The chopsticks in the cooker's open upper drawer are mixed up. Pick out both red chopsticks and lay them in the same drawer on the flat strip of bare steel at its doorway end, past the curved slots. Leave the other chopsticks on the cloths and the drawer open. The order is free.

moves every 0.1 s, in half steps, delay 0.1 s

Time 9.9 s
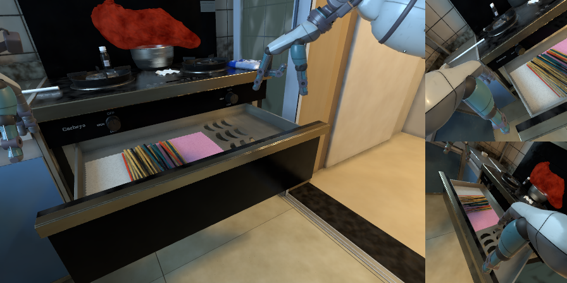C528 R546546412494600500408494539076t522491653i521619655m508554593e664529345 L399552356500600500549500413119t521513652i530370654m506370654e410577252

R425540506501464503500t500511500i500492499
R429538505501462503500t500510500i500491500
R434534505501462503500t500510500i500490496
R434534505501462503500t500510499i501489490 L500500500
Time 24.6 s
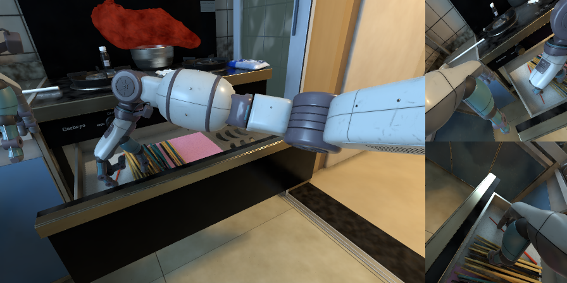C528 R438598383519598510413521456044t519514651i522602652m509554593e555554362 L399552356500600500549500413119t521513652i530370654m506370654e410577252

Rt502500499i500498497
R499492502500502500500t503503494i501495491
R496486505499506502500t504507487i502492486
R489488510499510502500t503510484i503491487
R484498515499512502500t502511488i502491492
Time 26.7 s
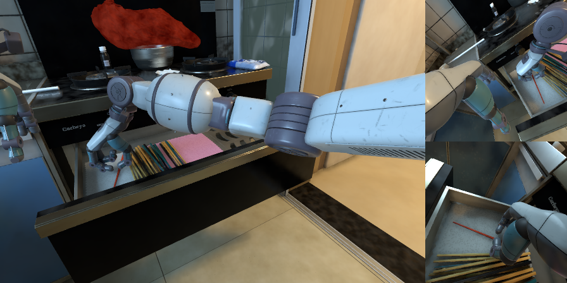C528 R423601397514599501401514493004t524540632i527574635m509554592e543553359 L399552356500600500549500413119t521513652i530370654m506370654e410577252

hold
hold
R500508500499502502500
R501516498499504502500e508504501
R501520498
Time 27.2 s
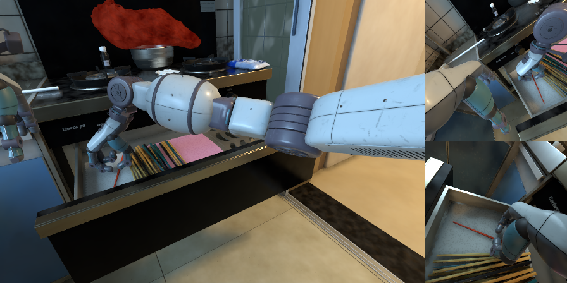C528 R423602397514599501401514493004t524541633i527575635m509554593e544553359 L399552356500600500549500413119t521513652i530370654m506370654e410577252

R500514500
R500510500
R500508500
Ri499501501
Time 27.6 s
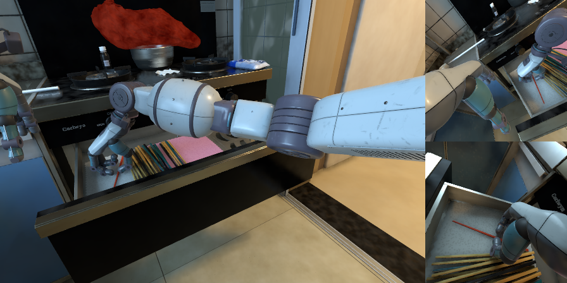C528 R423605397513599500401513494004t524541633i527575635m509554593e544554359 L399552356500600500549500413119t521513652i530370654m506370654e410577252

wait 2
Rt500503500i500498501
R502504501t499505500i500497501
Ri500496501
Rt500504500i500496501
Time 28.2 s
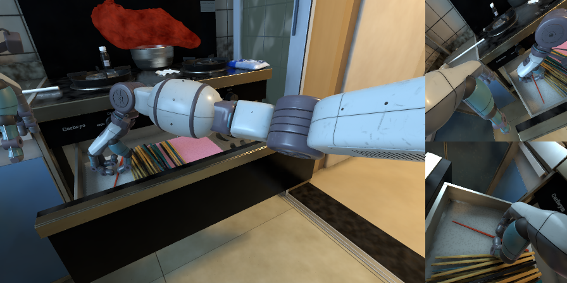C528 R423605397513599500401513494000t524543633i527573634m509554593e544554359 L399552356500600500549500413119t521513652i530370654m506370654e410577252

Rt500503500i500496501
Rt500498500i500496501
Rt500499500i500501500
Rt501503498i501497498m500500499
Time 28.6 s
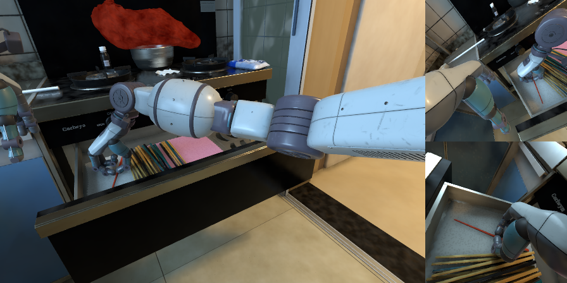C528 R423605397513599500401513494000t524546633i527568635m509554593e544554359 L399552356500600500549500413119t521513652i530370654m506370654e410577252

R502500501t501505498m500500497
R502492501m500500496
R500486500m500500496
R500480500m500500496
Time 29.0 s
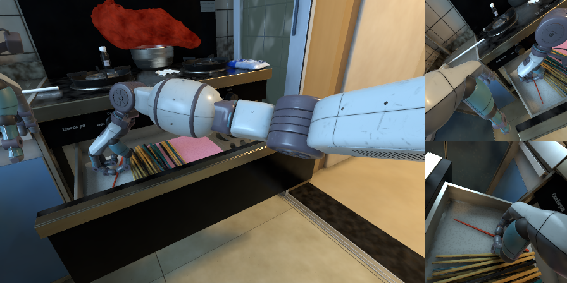C528 R423604397513599500401513494000t524546633i528568635m509554590e545554359 L399552356500600500549500413119t521513652i530370654m506370654e410577252

R500476500t500505498i500496498m500500496
R500474500i501495498m500500496
R500474500
R500476500t501506498i501494497m500501497
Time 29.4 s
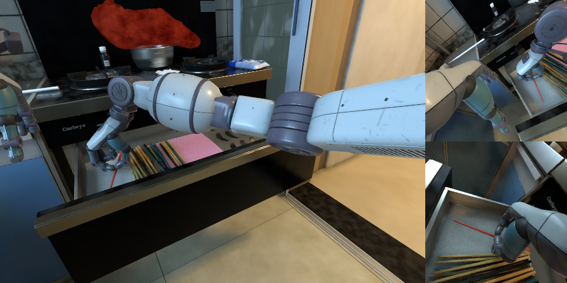C528 R423600397513599501401513494000t524547633i528568635m509554585e545553360 L399552356500600500549500413119t521513652i530370654m506370654e410577252

R500480500
R500486500t502507497i501492496m500501497
R500492500
Rt502508496i502491495m500500497
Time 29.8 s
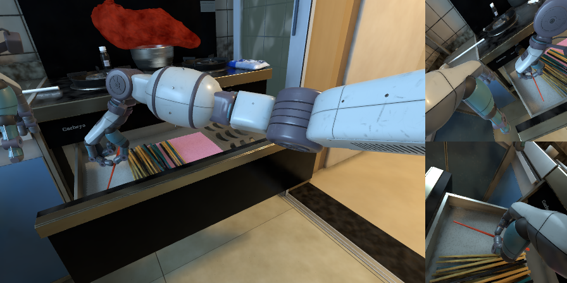C528 R423596397513599500401513494000t523547633i527568636m509555582e545551360 L399552356500600500549500413119t521513652i530370654m506370654e410577252

hold
hold
R520496509
R541494521
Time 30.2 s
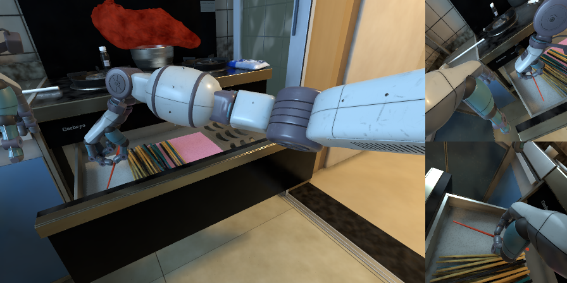C528 R423595397513599500401513494000t524547633i528567636m509555579e545551360 L399552356500600500549500413119t521513652i530370654m506370654e410577252

R569490538
R582488546e571500523
R594488554500498500500e579498525
R599492554500494500500e577498519
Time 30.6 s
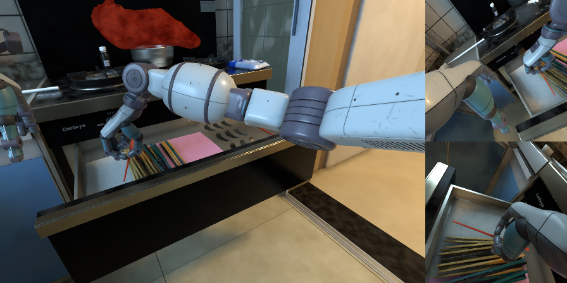C528 R435593403513599501401513494000t524547633i528567636m509555579e555551364 L399552356500600500549500413119t521513652i530370654m506370654e410578252

R599496554500492500500e572498515
R599498554498492499500
R598500555498492499500
R598502555498490499500
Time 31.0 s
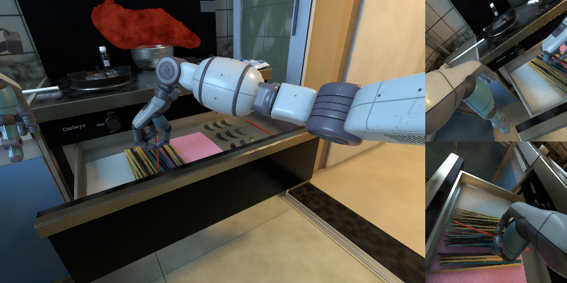C528 R455592414513599502401513490000t524547633i528567636m509555579e570551367 L399552356500600500549500413119t521513652i530370654m506370654e410577252

R599500554500488500500
R599500554500488500500
R599500554500488500500e556486508
R599500554498488499500e551482508
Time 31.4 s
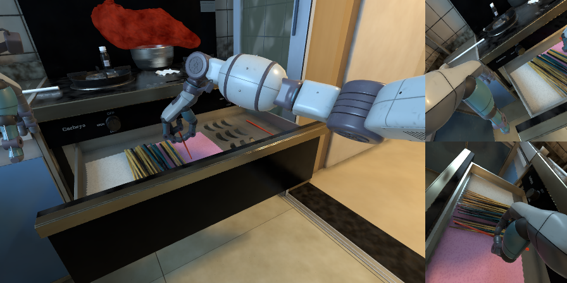C528 R475592425512599503402512482000t524547633i528567636m509555579e583551368 L399552356500600500549500413119t521513652i530370654m506370654e410577252

R599500554500490500500e548484506
R599500554500490500500e542486504
R599500554500490500500
R599500554498490499500
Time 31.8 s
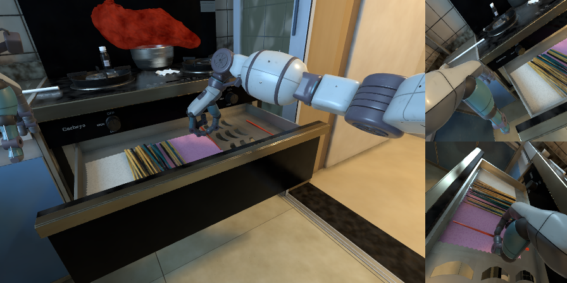C528 R496592436511599503404512474000t524547633i528567636m509555579e593548369 L399552356500600500549500413119t521513652i530370654m506370654e410577252

R597502553498490499500
R596502555501492498500
R598500555501494498500
R597500553501496498500e524474506
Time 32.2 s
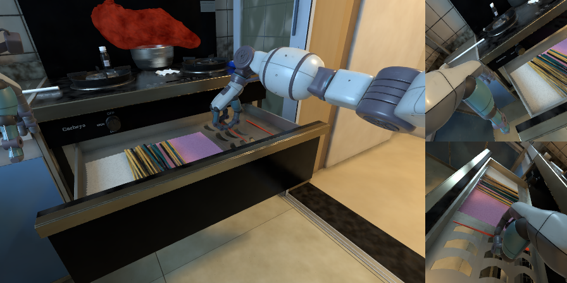C528 R516592447511599504406511468000t524547633i528567636m509555579e599545370 L399553356500600500549500413119t521513652i530370654m506370654e410577252

R595502552
R590506549
R572522539
R555540529
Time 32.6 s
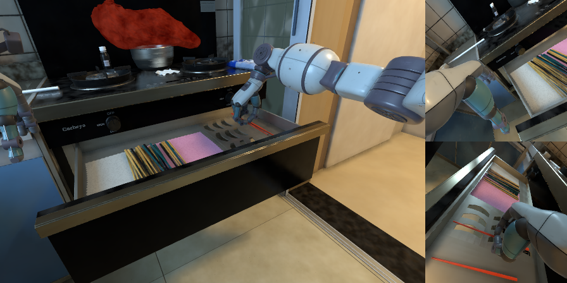C528 R535593457511599504407511466000t524547633i528567636m509555579e603541371 L399552356500600500549500413119t521513652i530370654m506370654e410578252

R532550517
R514548508
R504538502
R500528500
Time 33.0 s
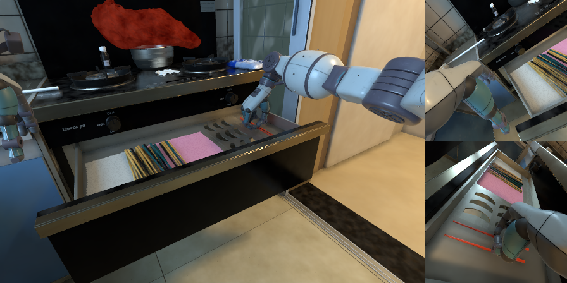C528 R543601461511599504407512466000t524547633i528567636m509555579e602542371 L399552356500600500549500413119t521513652i530370654m506370654e410578252

R500514500
hold
hold
hold
